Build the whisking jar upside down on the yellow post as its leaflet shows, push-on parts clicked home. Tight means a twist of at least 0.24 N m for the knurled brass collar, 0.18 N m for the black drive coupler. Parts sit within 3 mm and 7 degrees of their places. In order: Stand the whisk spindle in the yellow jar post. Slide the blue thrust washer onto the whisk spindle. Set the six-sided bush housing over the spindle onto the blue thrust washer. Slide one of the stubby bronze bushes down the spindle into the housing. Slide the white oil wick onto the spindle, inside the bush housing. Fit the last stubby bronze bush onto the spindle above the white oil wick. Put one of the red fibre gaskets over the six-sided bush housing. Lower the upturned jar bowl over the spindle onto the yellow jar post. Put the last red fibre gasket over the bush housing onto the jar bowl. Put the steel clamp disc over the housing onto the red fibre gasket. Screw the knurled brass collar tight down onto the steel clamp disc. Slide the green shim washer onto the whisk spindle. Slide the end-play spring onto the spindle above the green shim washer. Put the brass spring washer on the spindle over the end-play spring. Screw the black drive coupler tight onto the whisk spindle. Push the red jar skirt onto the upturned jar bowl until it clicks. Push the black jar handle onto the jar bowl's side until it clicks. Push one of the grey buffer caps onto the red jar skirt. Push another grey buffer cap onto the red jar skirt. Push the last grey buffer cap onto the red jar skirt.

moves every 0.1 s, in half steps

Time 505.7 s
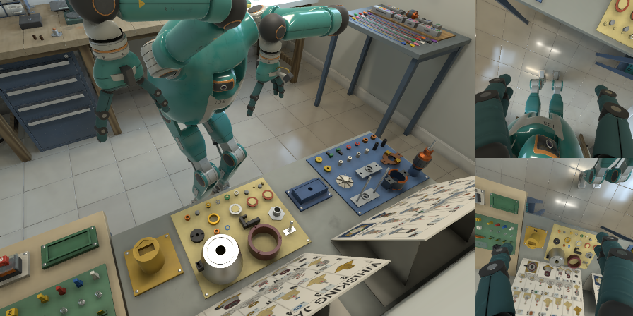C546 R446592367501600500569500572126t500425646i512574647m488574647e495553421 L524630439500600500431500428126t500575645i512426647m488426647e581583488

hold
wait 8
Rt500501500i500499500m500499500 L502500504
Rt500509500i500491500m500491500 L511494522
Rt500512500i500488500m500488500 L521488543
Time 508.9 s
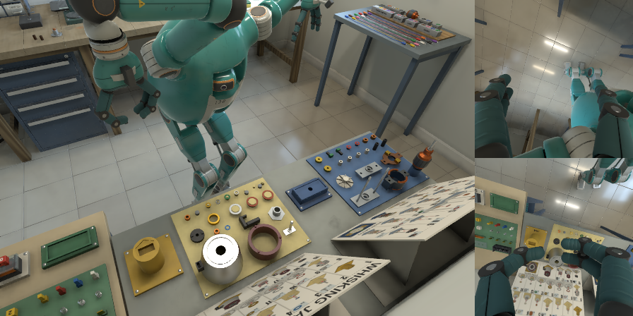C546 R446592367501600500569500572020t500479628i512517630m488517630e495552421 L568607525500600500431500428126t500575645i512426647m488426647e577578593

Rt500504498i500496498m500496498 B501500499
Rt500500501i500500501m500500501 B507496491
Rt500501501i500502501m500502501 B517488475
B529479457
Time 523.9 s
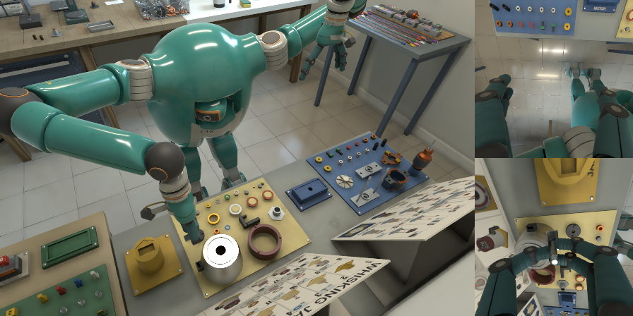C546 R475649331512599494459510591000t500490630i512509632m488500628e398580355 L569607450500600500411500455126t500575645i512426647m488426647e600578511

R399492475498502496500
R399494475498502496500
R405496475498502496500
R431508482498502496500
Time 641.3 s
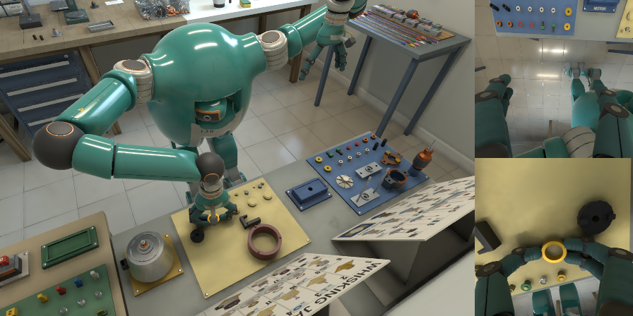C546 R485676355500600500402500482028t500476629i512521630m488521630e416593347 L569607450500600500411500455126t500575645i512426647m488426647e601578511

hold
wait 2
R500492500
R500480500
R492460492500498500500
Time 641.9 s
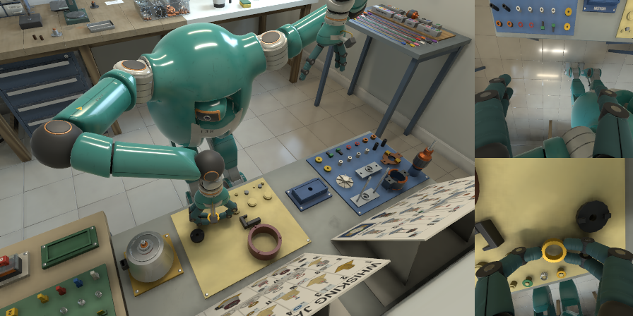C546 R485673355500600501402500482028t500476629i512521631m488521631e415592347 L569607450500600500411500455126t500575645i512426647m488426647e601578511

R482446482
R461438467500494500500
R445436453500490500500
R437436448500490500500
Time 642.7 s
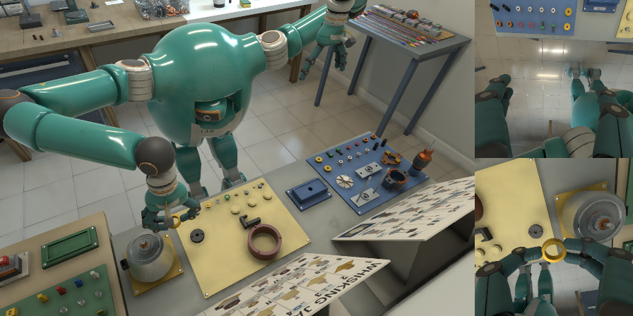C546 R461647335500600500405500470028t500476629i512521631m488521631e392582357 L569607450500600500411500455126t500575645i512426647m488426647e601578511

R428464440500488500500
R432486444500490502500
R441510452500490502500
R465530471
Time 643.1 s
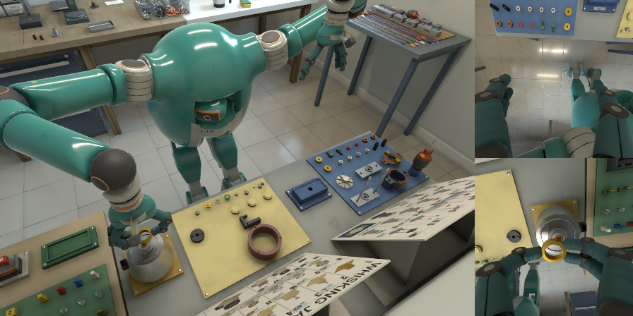C546 R447645324500600500407500463028t500476629i512521631m488521631e384583361 L569607450500600500411500455126t500575645i512426647m488426647e601578511

R488538488
R500528500
hold
hold
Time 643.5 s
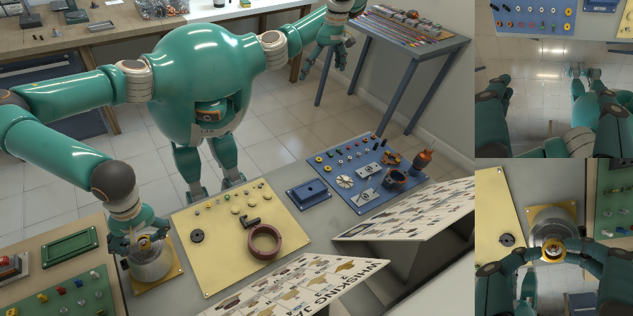C546 R447650324500600500407500462028t500476629i512521631m488521631e384585361 L569607450500600500411500455126t500575645i512426647m488426647e601578511

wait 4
R500500498
R500500496
R500502496
R500504500
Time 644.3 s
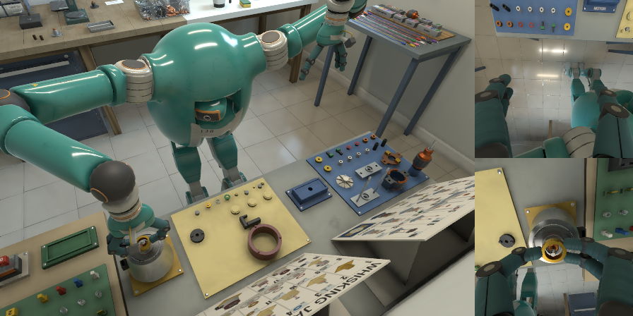C546 R447650324500600500407500462028t500476629i512521631m488521631e384585361 L569607450500600500411500455126t500575645i512426647m488426647e601578511

R500508500
R500508500
R500506500
hold
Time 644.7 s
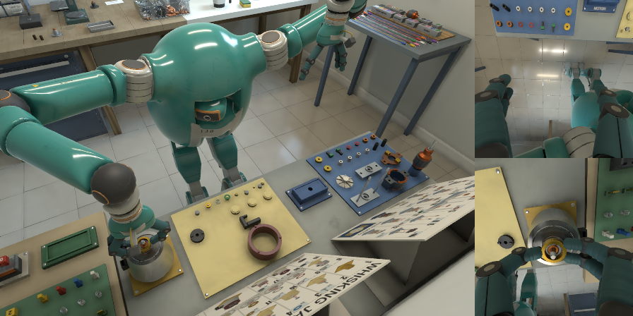C546 R447651323500600500407500462028t500476629i512521631m488521631e384585361 L569607450500600500411500455126t500575645i512426647m488426647e601578511

hold
R498502500
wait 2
R500500498
hold
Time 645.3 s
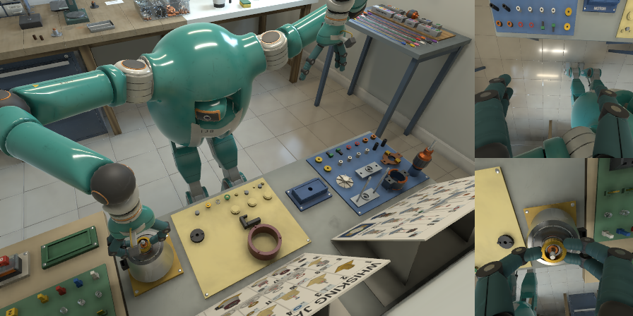C546 R447651323500600500407500462028t500476629i512521631m488521631e384585361 L569607450500600500411500455126t500575645i512426647m488426647e601578511

R502500500
R502500502
hold
R500502502
R498502502
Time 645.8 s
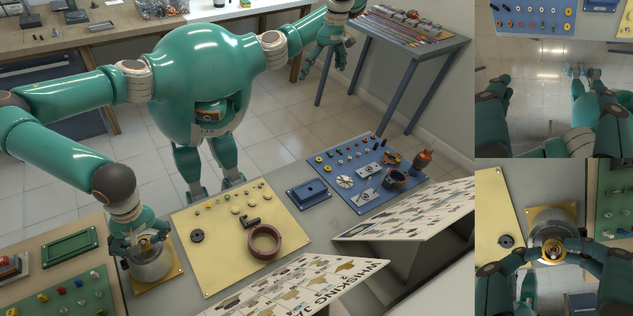C546 R447651324500600500407500462028t500476629i512521631m488521631e384585361 L569607450500600500411500455126t500575645i512426647m488426647e601578511

hold
R498500500
R498500498
hold
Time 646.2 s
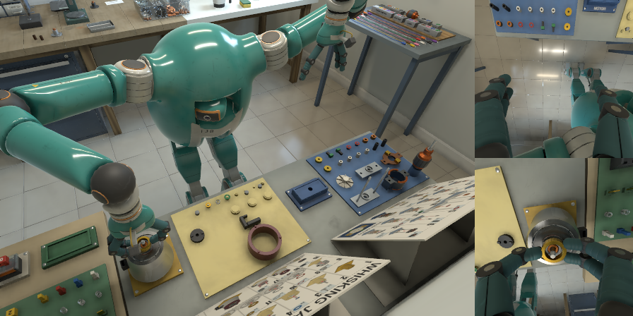C546 R447651324500600500407500462028t500476629i512521631m488521631e384585361 L569607450500600500411500455126t500575645i512426647m488426647e601578511

R500502498
hold
hold
hold
hold
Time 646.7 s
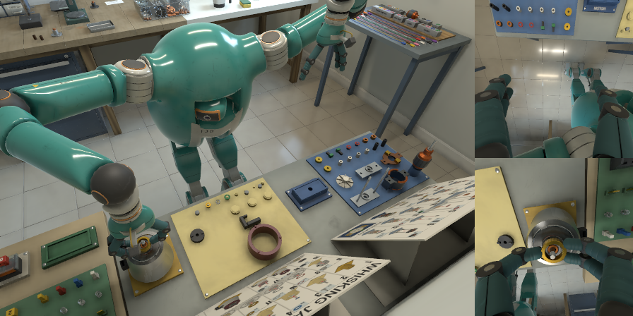C546 R447651324500600500407500462028t500476629i512521631m488521631e384585361 L569607450500600500411500455126t500575645i512426647m488426647e601578511

R500506500t500507498i500493496m500493496
R500508500t500508498i500492496m500492496
R500512500t500509498m500491496
R500514500500506498500
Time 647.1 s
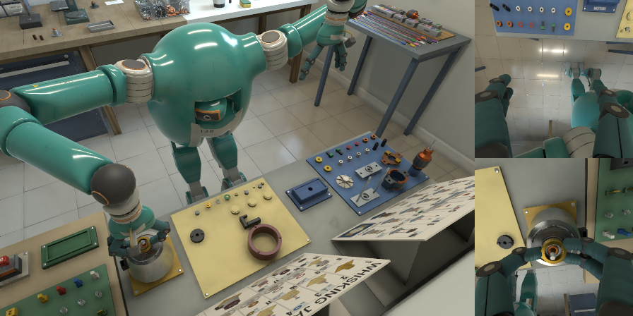C546 R447652324500600500407500462027t500476628i512520630m488521630e384585361 L569607450500600500411500455126t500575645i512426647m488426647e601578511

R500512500500546498500t500508498e502496500
R500504500500588500500e504492500
R500502500500608500500
R500502500500608500500
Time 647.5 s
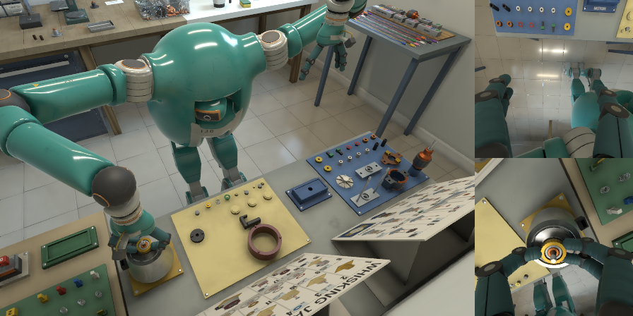C546 R447654324500600500401500514027t500476630i512520630m488520630e384585361 L569607450500600500411500455126t500575645i512426647m488426647e601578511

R500502500500582500500
R500502500500554500500
R500500500500540500500
R500500500502538500500
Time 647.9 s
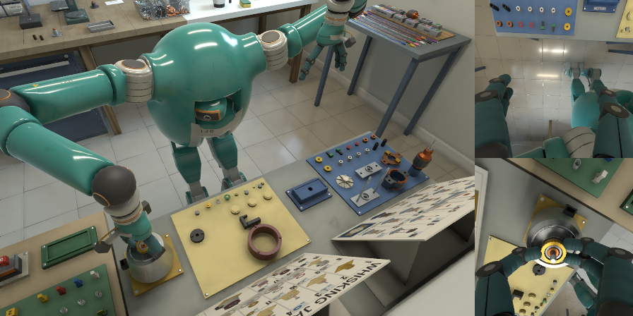C546 R447654324500600499419501558027t500476630i512520630m488520630e384585361 L569607450500600500411500455126t500575645i512426647m488426647e601578511

R500502500502538500500
R500502500500542500500
R500502500500566500500e502490502
R500502500500596500500
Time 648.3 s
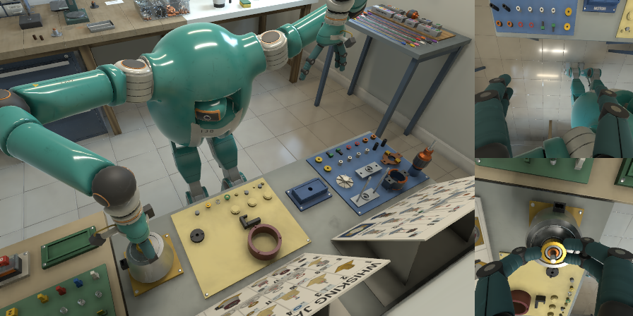C546 R447654324500600500445500583027t500476630i512520630m488520630e384584361 L569607450500600500411500455126t500575645i512426647m488426647e601578511

R500502500500610500500
R500502500500612500500
R500502500500612500500
R500502500500612500500
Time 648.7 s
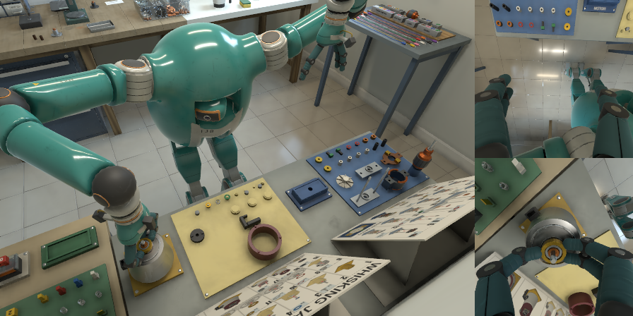C546 R447654324500600500523500597027t500476630i512520630m488520630e384584361 L569607450500600500411500455126t500575645i512426647m488426647e601578511

R500500498498614500500e502496500
R500500498498608500500
R500502498500582500500
R500502498500554500500
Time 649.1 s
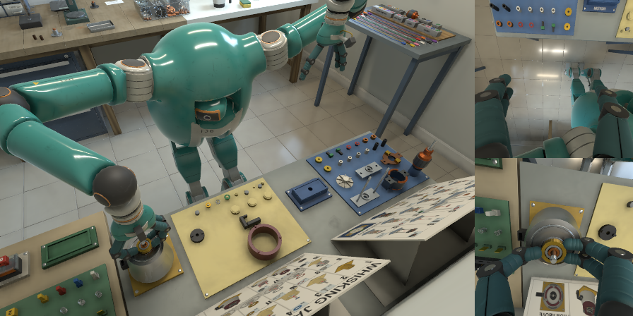C546 R447654324500600500582500557027t500476630i512520630m488520630e384583361 L569607450500600500411500455126t500575645i512426647m488426647e601578511

R500502498500542500500
R500502498500538500500
R500502498500536500500t500510496i500492498m500493497e502490502
R500502498498542500500
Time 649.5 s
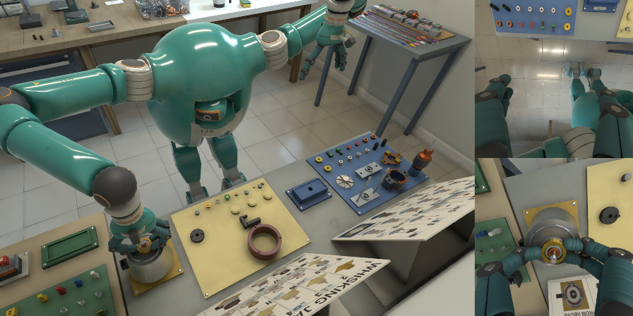C546 R447654324500600501594500534027t500476630i512520630m488520630e385583361 L569607450500600500411500455126t500575645i512426647m488426647e601578511

R500502498498568500500
R500502498500588500500
R500502498500564500500
hold
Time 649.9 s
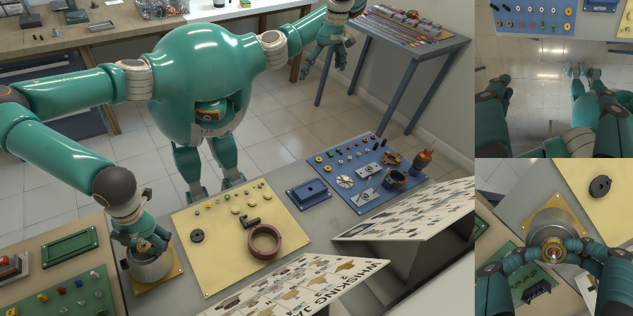C546 R447654324501600501598500481027t500476630i512520630m488520630e385582361 L569607450500600500411500455126t500575645i512426647m488426647e601578511

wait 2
Rt500505498i500496499m500496499
Rt500500501i500499500m500499500
Rt500498500i500501500m500501500
Rt500497500i500503500m500503500
Rt500496500i500504500m500504500
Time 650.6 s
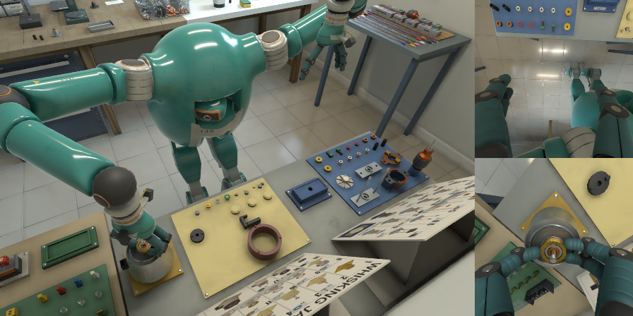C546 R447654324500600500598500480032t500473630i512522630m488522630e385582361 L569607450500600500411500455126t500575645i512426647m488426647e601578511

R500500500500500500500i500504500m500504500
Rt500498500i500504500m500504500
Rt500500499
R500500500
Rm500501500
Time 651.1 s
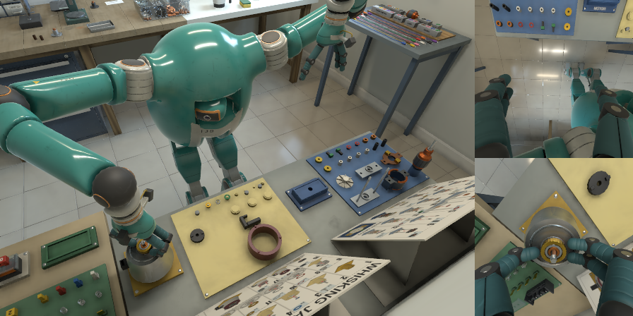C546 R447654324501600500598500480038t500471630i512526630m488526631e385582361 L569607450500600500411500455126t500575645i512426647m488426647e601578511

R500500500500474500500t500501500
R500500500500430500500
R498500500500400500500
R498500498500390500500e500500500
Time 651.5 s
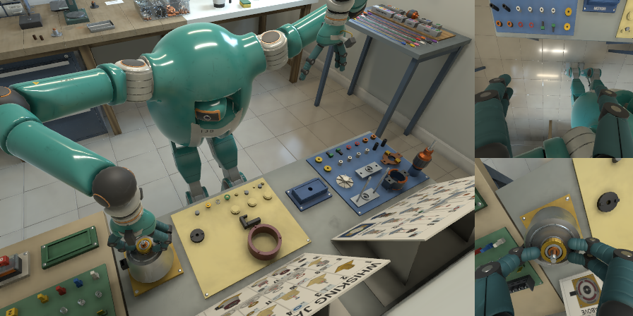C546 R447654324501600500597499522037t500472630i512527630m488526631e384583361 L569607450500600500411500455126t500575645i512426647m488426647e601578511

R500500498500388500500
R502498500500386500500
R500500500502386500500
R500500500502388500500
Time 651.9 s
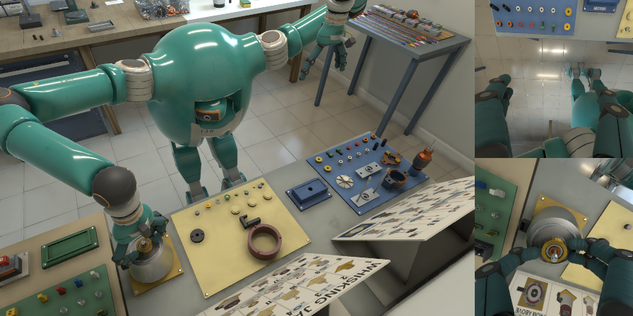C546 R447654324500600500549500587037t500472630i512527630m488527631e384584361 L569607450500600500411500455126t500575645i512426647m488426647e601578511

R502500500500388500500e500500500
R502500500500388500500
R500498500500386500500
R500498500500386500500e500500500
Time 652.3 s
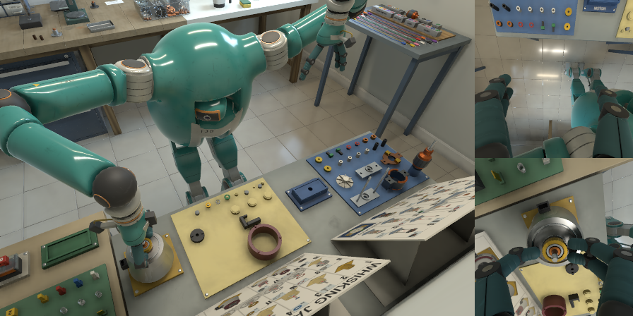C546 R447654324500600500479500598037t500472630i512527630m488527631e384584361 L569607450500600500411500455126t500575645i512426647m488426647e601578511

R500500500500386500500
R502500500500388500500
R500500502502388500500
R500498502502386500500e498498502
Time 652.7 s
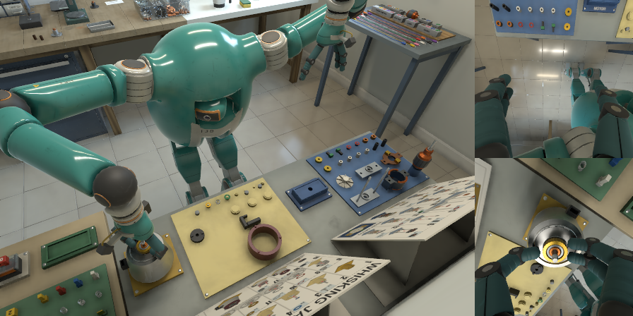C546 R447653324500600500413500550037t500472630i512527630m488527631e384585361 L569607450500600500411500455126t500575645i512426647m488426647e601578511

R500500500500388500500
R500500500500388498500
R498500502502386500500
R498500502502386500500e500500500
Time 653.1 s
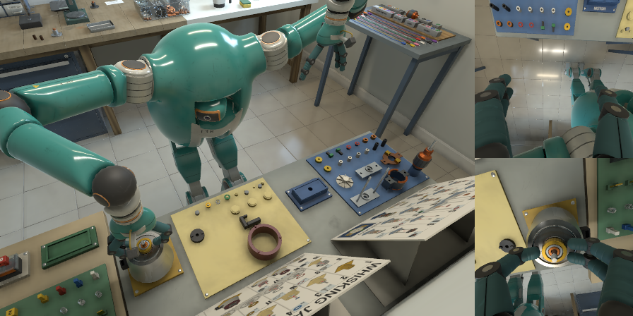C546 R447653324500600500408500460037t500472630i512527630m488527631e384586361 L569607450500600500411500455126t500575645i512426647m488426647e601578511

R500500500500386500500
R500500500500386498500
R500502500500388500500
R500500500500388500500e500500500
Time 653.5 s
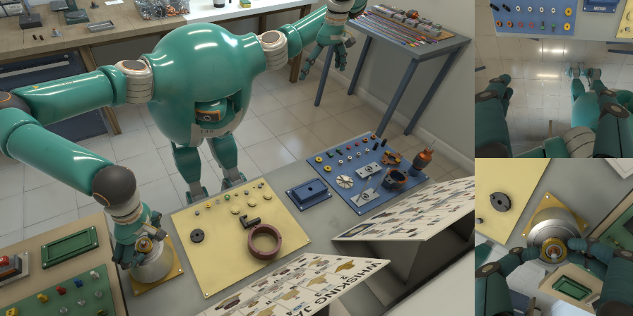C546 R447653324500600500459500409037t500472630i512527630m488527631e383586361 L569607450500600500411500455126t500575645i512426647m488426647e601578511

R500500500502386500500
R498498500502388500500
R498502500500388500500
R498500500500388500500e498498502
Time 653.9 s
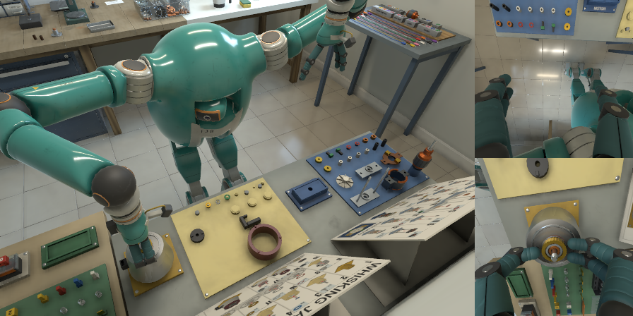C546 R447653324500600500548500413037t500472630i512527630m488527631e383587361 L569607450500600500411500455126t500575645i512426647m488426647e601578511

R500500500500410500500t500505500i500495500m500495500
R500498500500456500500
R500500500m500495500
Rt500498500i500495500m500495500
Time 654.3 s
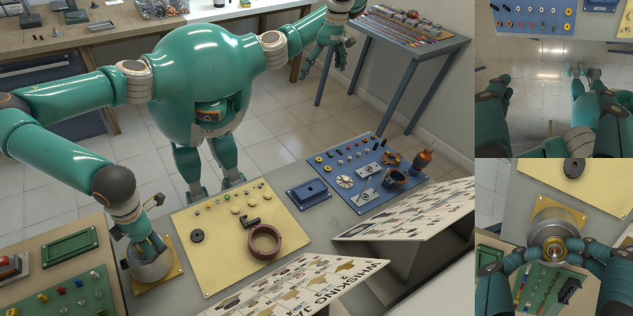C546 R447653324500600500579500439030t500475630i512522630m488522631e383586361 L569607450500600500411500455126t500575645i512426647m488426647e601578511

Rt500499499i500499500m500499499
Rt500504498i500497499m500497498
Rt500508496i500495497m500495497
Rt500508496m500494497
R500500500500524500500t500509496i500493497m500492497
R500502500500568500500t500508497
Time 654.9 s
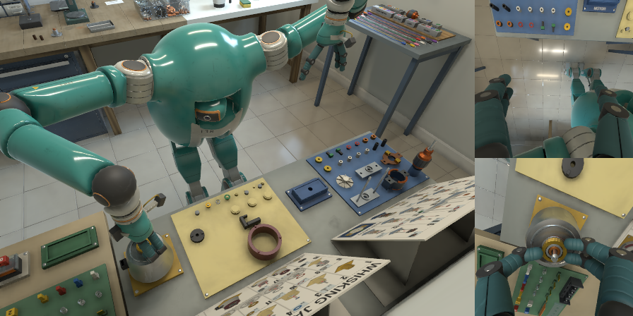C546 R447653324500600500575500434028t500477628i512521630m488522630e383586361 L569607450500600500411500455126t500575645i512426647m488426647e601578511

R500504500500600500500
R500504500500610500500e502496500
R500502500500614500500
R500502500500614500500
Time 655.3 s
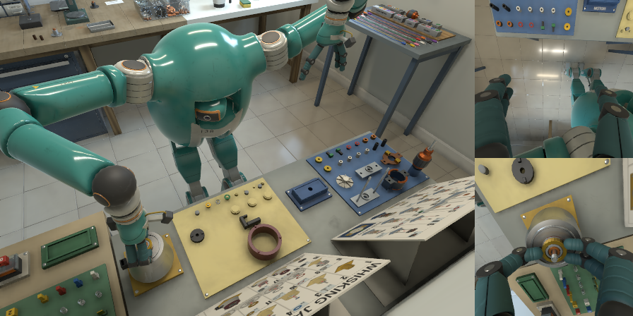C546 R447654324500600500507500400028t500477629i512521630m488521630e383586361 L569607450500600500411500455126t500575645i512426647m488426647e601578511

R500502500500614500500
R500502500500614500500e504492500
R502502500500614500500
R502502500500612500500
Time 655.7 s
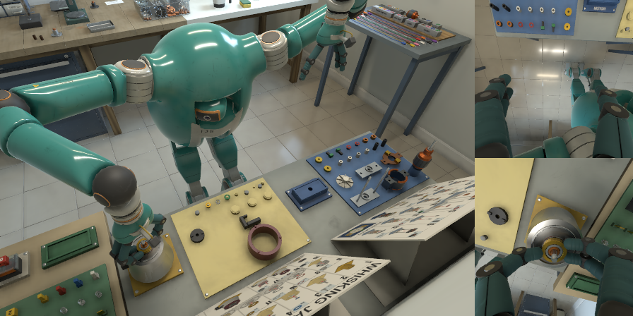C546 R447654324500600500431500428028t500477629i512521630m488521630e384585361 L569607450500600500411500455126t500575645i512426647m488426647e601578511

R500502498500612500500
R500502498500614500500
R500502498500614500500
R500502498500612500500e502496500
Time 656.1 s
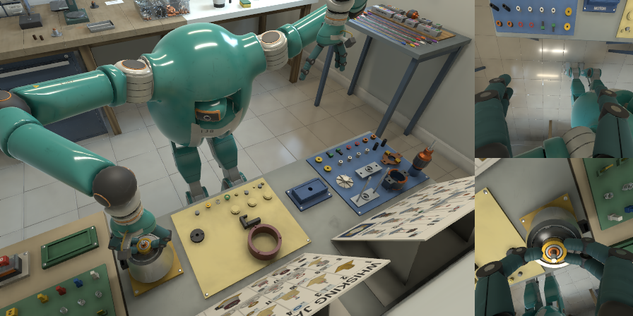C546 R447654324500600500400500503028t500477629i512521630m488521630e384586361 L569607450500600500411500455126t500575645i512426647m488426647e601578511

R500502498500614500500
R500502498498614500500
R500502498498614500500e502496500
R500502498500614500500
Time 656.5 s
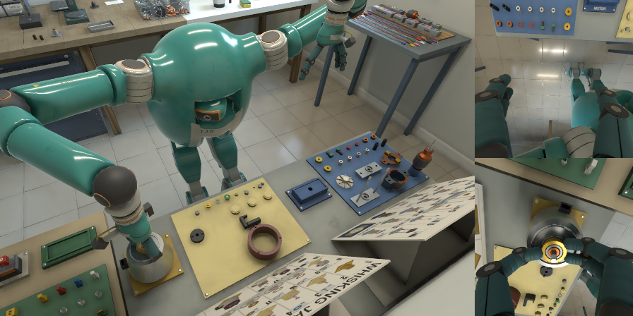C546 R447654324500600500427500569028t500477629i512521630m488521630e384585361 L569607450500600500411500455126t500575645i512426647m488426647e601578511

R500502498500612500500
R498502498500612500500
R498502498498614500500e500494502
R498502498498614500500
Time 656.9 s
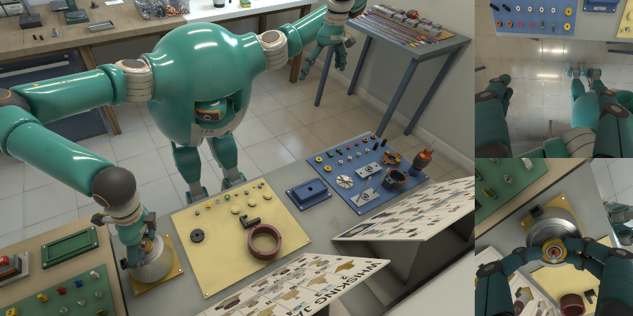C546 R447654324500600500512500599028t500477629i512521630m488521630e384584361 L569607450500600500411500455126t500575645i512426647m488426647e601578511

R498502498500612500500
R498502498500614500500
R498502498500614502500e502496500
R498502498498612502500
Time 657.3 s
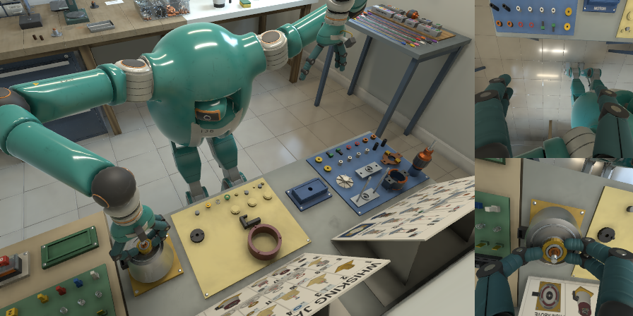C546 R447654324501600501582499557028t500477629i512521630m488521630e384584361 L569607450500600500411500455126t500575645i512426647m488426647e601578511

R498502498498612500500
R498502500498614500500e500494502
R498502500500590500500
R498502498500544502500
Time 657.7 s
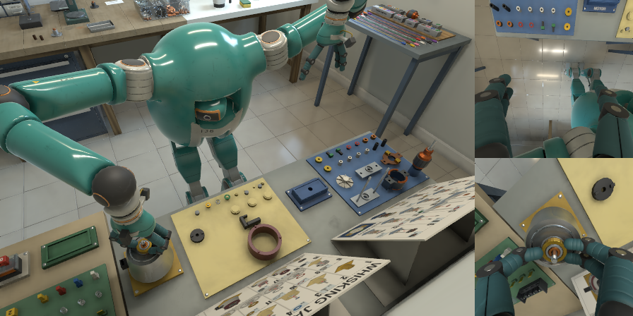C546 R447654324501600500599499485028t500477629i512521630m488521630e384583361 L569607450500600500411500455126t500575645i512426647m488426647e601578511

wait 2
Rt500506498i500494498m500494498
Rt500502499i500498499m500498499
Rt500499500i500501500m500501500
Rt500498500i500502500m500502500
